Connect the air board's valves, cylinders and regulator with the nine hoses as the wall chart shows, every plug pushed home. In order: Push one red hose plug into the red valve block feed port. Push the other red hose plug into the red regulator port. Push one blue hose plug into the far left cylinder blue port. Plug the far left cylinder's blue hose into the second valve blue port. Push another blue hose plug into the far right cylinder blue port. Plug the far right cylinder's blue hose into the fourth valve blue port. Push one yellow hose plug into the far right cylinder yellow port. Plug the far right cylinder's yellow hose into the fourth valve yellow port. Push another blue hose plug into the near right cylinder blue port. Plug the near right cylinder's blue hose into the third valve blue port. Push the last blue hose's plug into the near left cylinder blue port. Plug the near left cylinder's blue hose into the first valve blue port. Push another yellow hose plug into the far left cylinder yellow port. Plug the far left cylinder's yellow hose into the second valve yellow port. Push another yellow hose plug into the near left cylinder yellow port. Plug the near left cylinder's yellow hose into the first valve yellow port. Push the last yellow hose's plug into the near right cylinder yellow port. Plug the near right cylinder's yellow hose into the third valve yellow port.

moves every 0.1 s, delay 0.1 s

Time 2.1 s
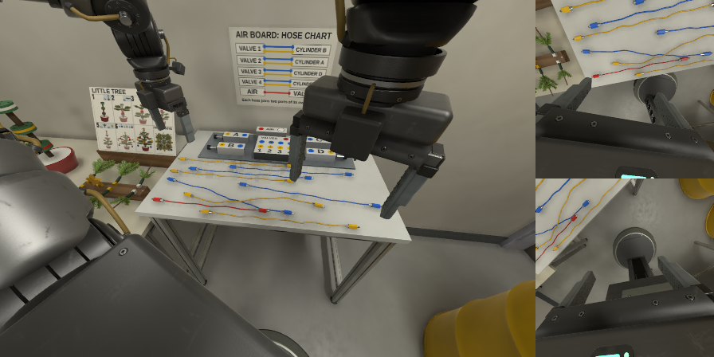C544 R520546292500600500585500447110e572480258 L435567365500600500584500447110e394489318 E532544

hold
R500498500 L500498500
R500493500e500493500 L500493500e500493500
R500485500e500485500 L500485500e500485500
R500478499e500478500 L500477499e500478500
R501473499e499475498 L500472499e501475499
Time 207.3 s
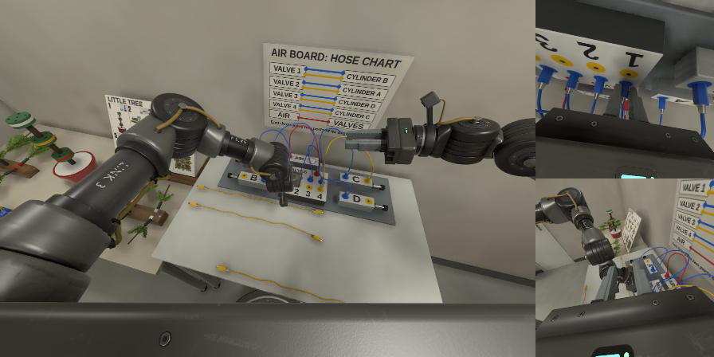C553 R546577340410527534535501594028e651561268 L519647369523570568405500532013e451560330 E500553

L499501501
hold
hold
hold
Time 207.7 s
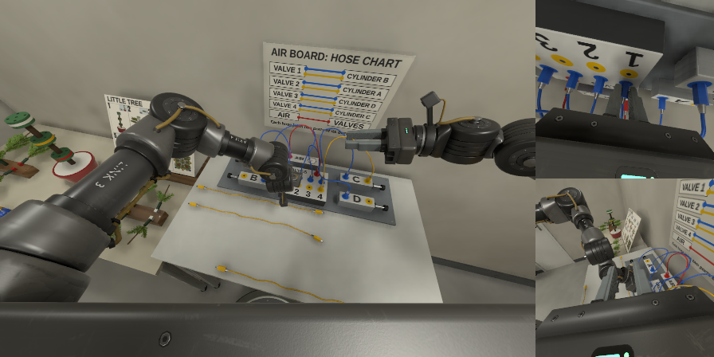C553 R546577340410527534535501594028e650561268 L519647369523570567405501532013e451560330 E500553

hold
L499500500499500501500
L499499500
hold
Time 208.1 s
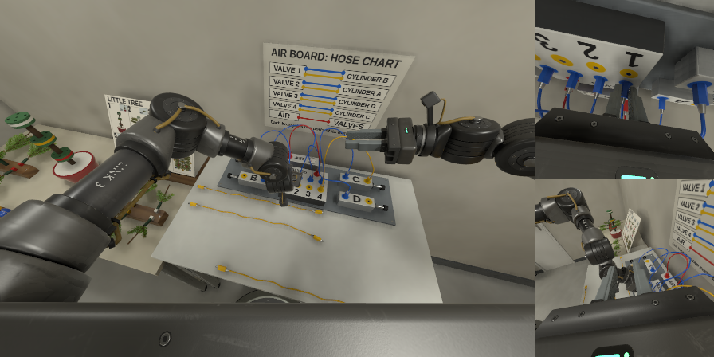C553 R546577340410527534535501594028e650561268 L519647369523571567405500533013e451559330 E500553

hold
L499499500500500500514
L499499500500500500511
hold
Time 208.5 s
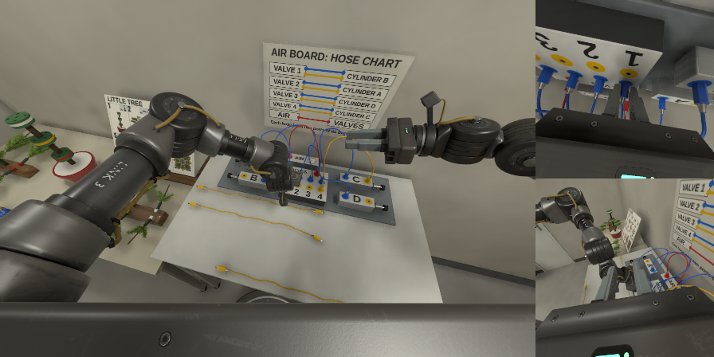C553 R546577340410528534535501594028e650561268 L519646369523571567405500533027e451559330 E500553

hold
L500498499
L498491493
L495481485
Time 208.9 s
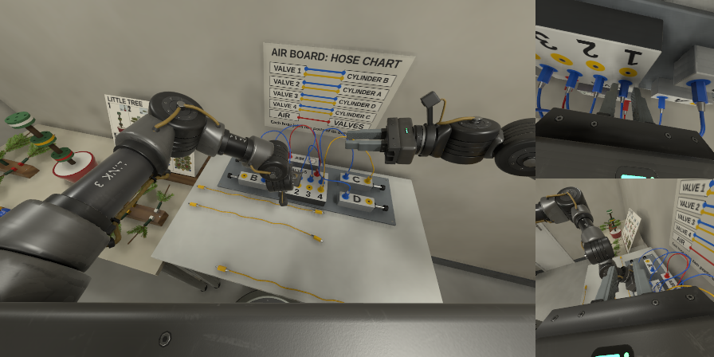C553 R546577340410528534535501594028e650561268 L519645368523571567405500533024e451558330 E500553

L492469474501501500500
L489459466502503499500
L487452458505509498500
R498501500 L484448453507513495500e479464501
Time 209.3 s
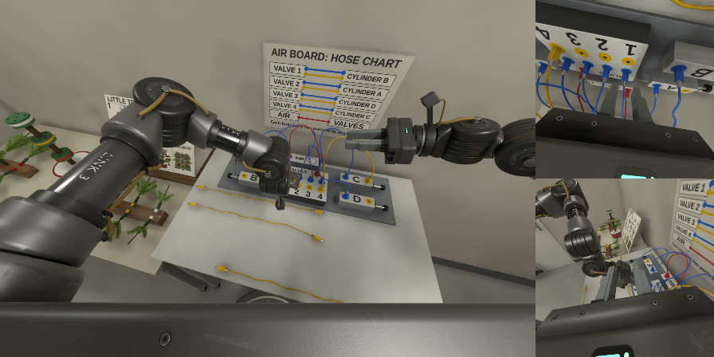C553 R546577340410527534535501594028e650561268 L515631356528569567407501538024e446550331 E500553

R490504501 L475449457505512486500e451471503
R479508503 L465453465499507476503e408493500
R467514507499500498500 L459462477491499468500e372528489
R456518510499500497500 L458469487484492464500e366556471
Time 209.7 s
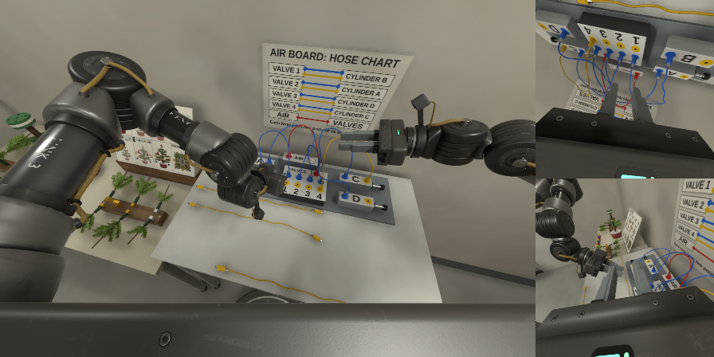C553 R539580341410528534535501594028e647564274 L503613342551558564415524546027e417545332 E500553

R447523511499500495500 L459472494478489462500e375562454
R442528510498500494500 L460473496475489461500e392550442
R439529510497500492500 L462474496472490462500
R437531511497500491500 L461476497469490462500
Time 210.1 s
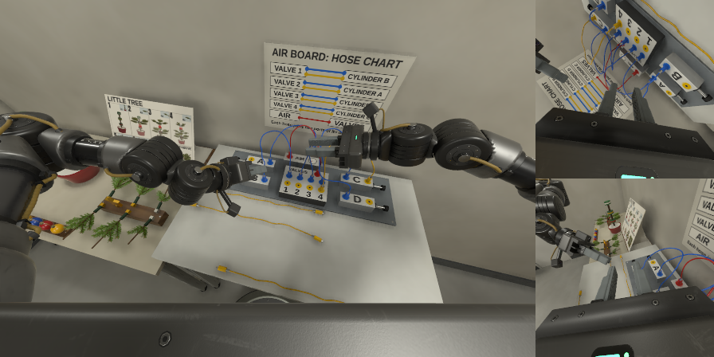C553 R518590345412536532535501594028e634571294 L488604340568548555434573517027e376563313 E500553

R436530512497500490500 L461478499467492464500
R436531512497500490500e438506550 L460480500465494466500
R435531511496500490500 L460479500463495468500
R437530511497500490500 L460480499461495470500
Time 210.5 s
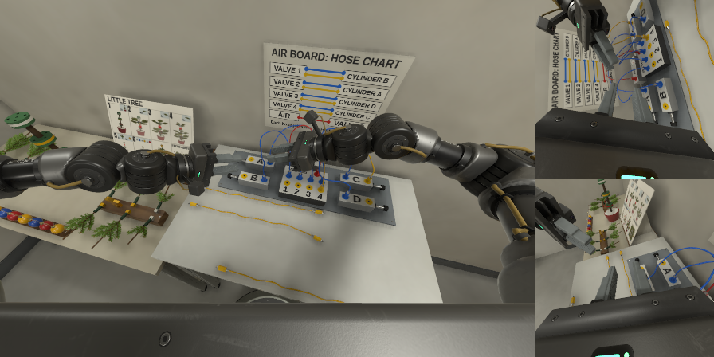C553 R493602350417548530535501594028e611575313 L473596339583537543473592472027e356562293 E500553

R437530511497500490500 L461480499460494473500
R437530512497499489500 L461481500458493476500
R436531512496499489500e424497523 L461482501457491479500
R437530512497500490500e422494517 L461483502457489482500
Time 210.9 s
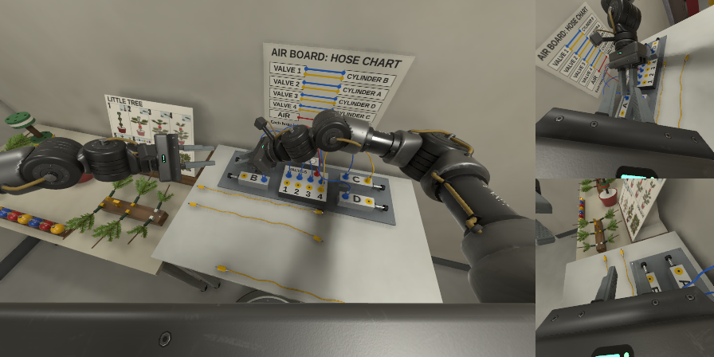C553 R468614355424560526533501594028e582576325 L458588339590529533506566425027e346558278 E500553

R437530512497500491500 L459483502457488483500
R437530511497500491500 L456480502457487484500
R442530511498500493500 L457481501465489487500
R446530510499501495500 L459482501474492491500
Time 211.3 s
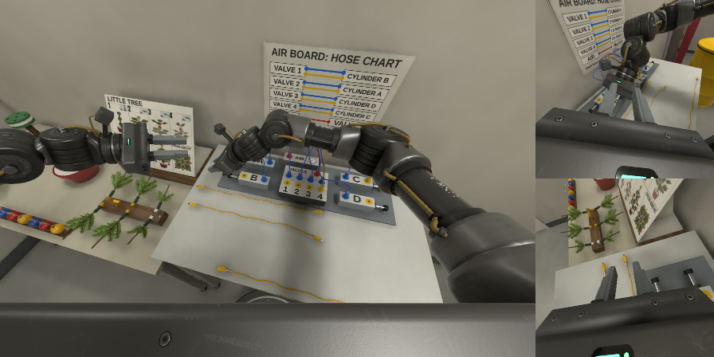C553 R444625359432569523532501595028e552574327 L441581340590529532529514405027e341554265 E500553

R459530509 L468487501486496495500
R471527507 L477489502493498498500
R484523506 L487494502497499499500
R492519504 L493496501
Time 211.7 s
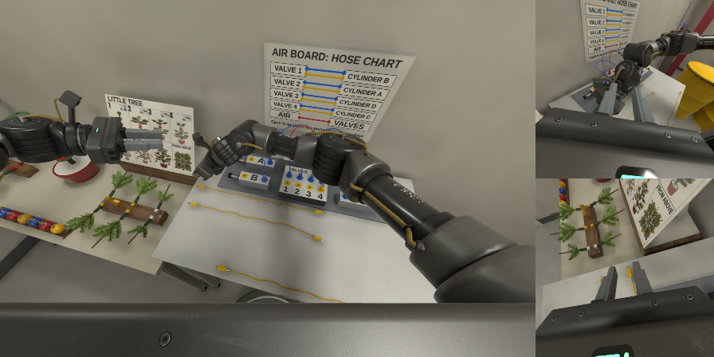C553 R431636362433571523533500594028e535578323 L431577341590529532533499406027e340552260 E500553

R497514502
R499509501
hold
hold
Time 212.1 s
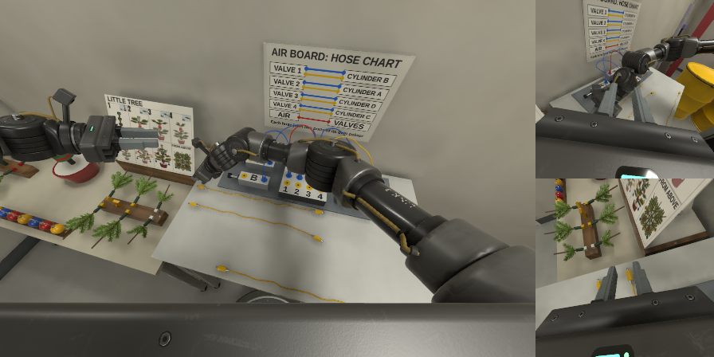C553 R430640363433571524533500594028e532580321 L430576341590529532533499406027e339552259 E500553

R501500500
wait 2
R500509500500498500500
R499518500500496500500
R499527500500494500500
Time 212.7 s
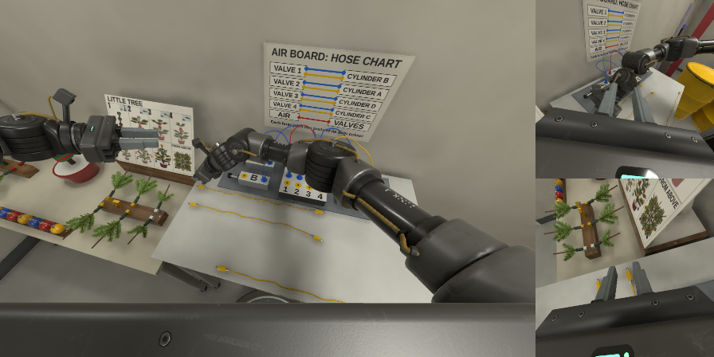C553 R430642363433571523532500595028e531581320 L430576341590529532533499406027e339552259 E500553

R498530500500493500500
R499531500500495500500
R499528500500497500500
R500522500
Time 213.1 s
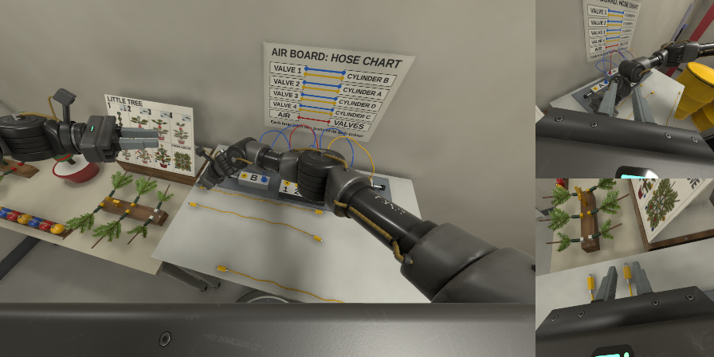C553 R429654363431571517525500597028e525586316 L430576341590529532533499406027e339552259 E500553

R500516500 L500499500
R500511500
R500507500
hold
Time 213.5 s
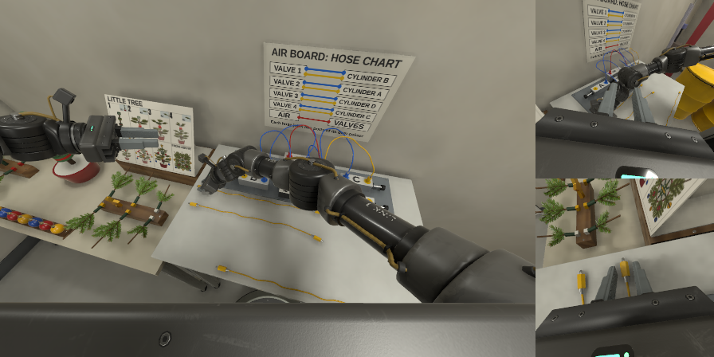C553 R429660363431571517524500597028e522588313 L430576341590529532533499406027e339552259 E500553

R500501501500500500472
hold
hold
hold
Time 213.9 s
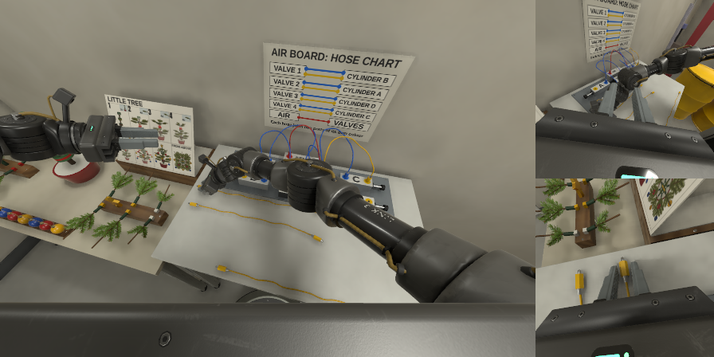C553 R429660363431571517524500597014e521588313 L430576341590529532533499406027e339552259 E500553

hold
hold
R498489499
R496477498501499500500e511487511
R490461493504498499500
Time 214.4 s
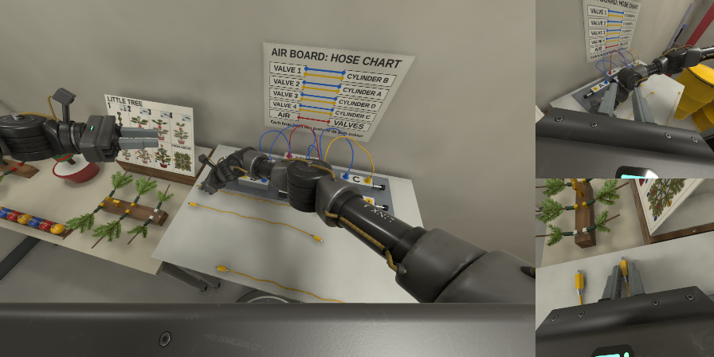C553 R428658363431571517524500597014e523586315 L430576341590528532533499406027e339552259 E500553

R484457484508496498500
R473461469518491494500
R469472458528487490500
R474480452535484485500e482474499
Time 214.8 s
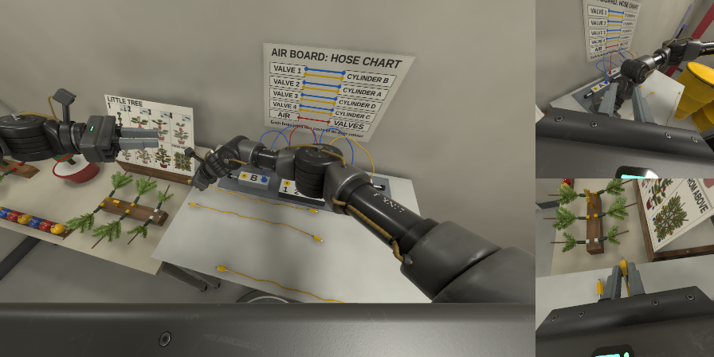C553 R421643355433571523516483597014e523578318 L430576341590529532533499406027e339552259 E500553

R491483457537483481500e481471499
R518481475536483477500e495472505
R541478495533484475500e507470510
R555478512531484472500e512464513
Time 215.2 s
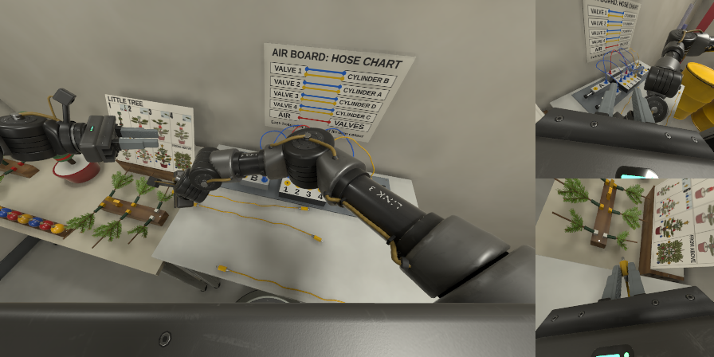C553 R421636342445571544485440578014e522567320 L430576341591528532533499406027e340552259 E500553

R558479518529484469500e511469510
R557481522526484466500
R556481523523484463500
R556484526519484461500
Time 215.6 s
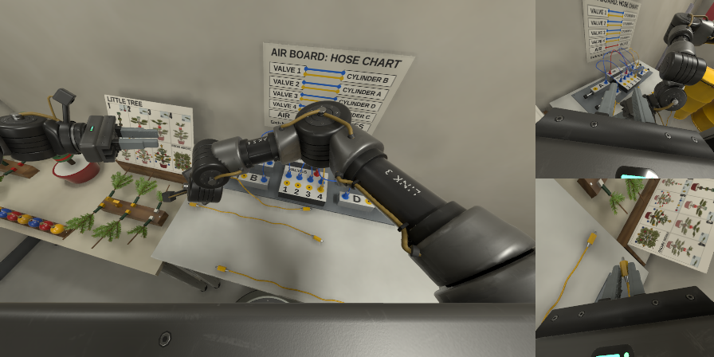C553 R442628347462570560443431544014e525554323 L430576341590529532533499406027e339552259 E500553

R556486528516485460500
R557488534512485458500
R555492539509487459500
R549500550504493464500
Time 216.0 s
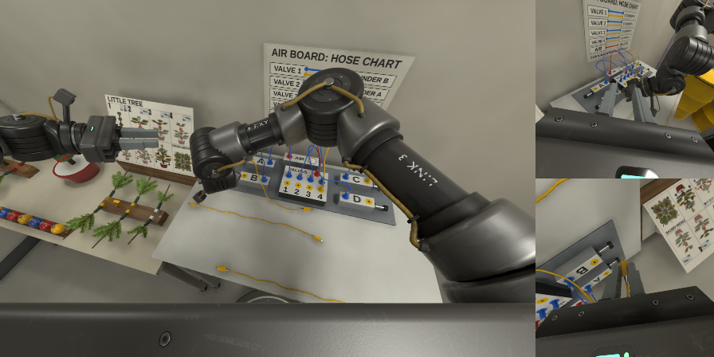C553 R463623359486571569407466516014e524542323 L430576341590528532533499406027e339552259 E500553

R541509559501499471500
R528519562499505482500
R518528557499507492500e495543498
R511532545e501551499
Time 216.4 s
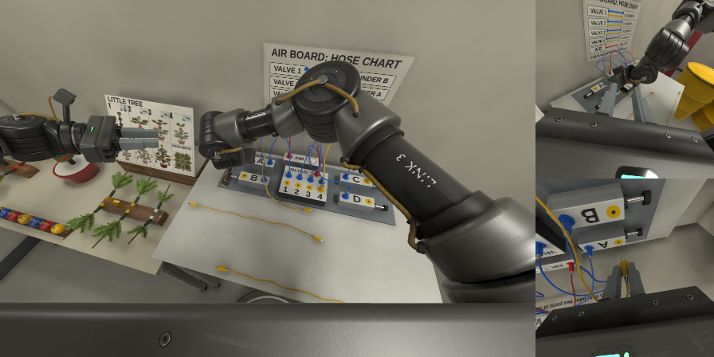C553 R477627380510571570401499515014e521549322 L430576341590529532533499406027e339552259 E500553

R509534531500503500500e504546499 Le499498499
R505528517e503533498
R502521509e501523497
R501515503e501516498
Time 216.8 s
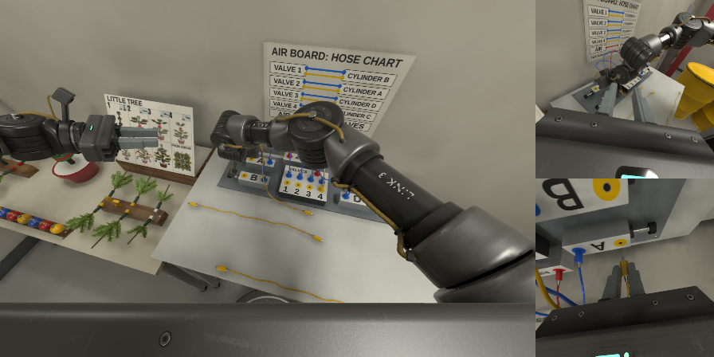C553 R480638391513571569402500519014e522563321 L430576341590529532533499406027e339552259 E500553

R500509502e501510499
R501505501
hold
hold
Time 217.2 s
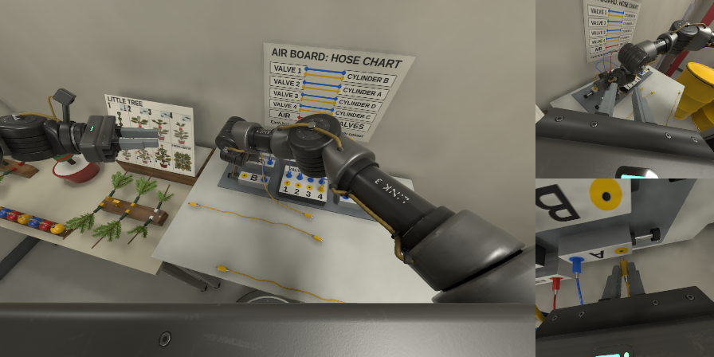C553 R480641392513571569402500519014e523566321 L430576341590528532533499406027e339552259 E500553

hold
hold
R500501500
R500503499
R500504499
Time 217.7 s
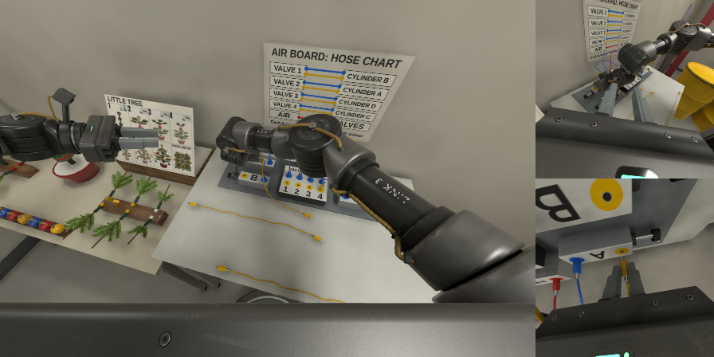C553 R480642392513571569402500519014e523566321 L430576341590528532533499406027e339552259 E500553

R500505499
R500505499
R500506499
R500506500e501506499
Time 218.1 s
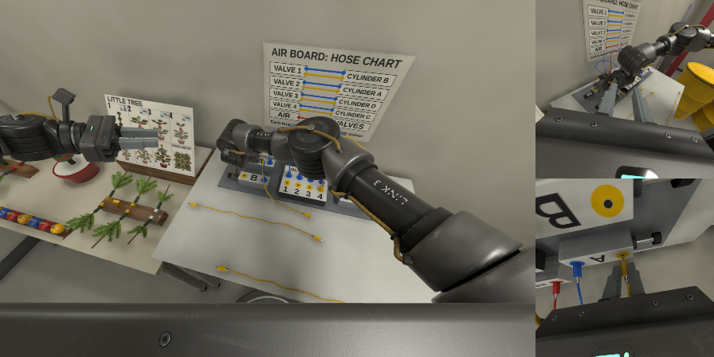C553 R480644392513571569402499519014e522567321 L430576341590529532533499406027e339552259 E500553

R501506500e502509499
R501507500e502509499
R501508500e502508499
R500509500
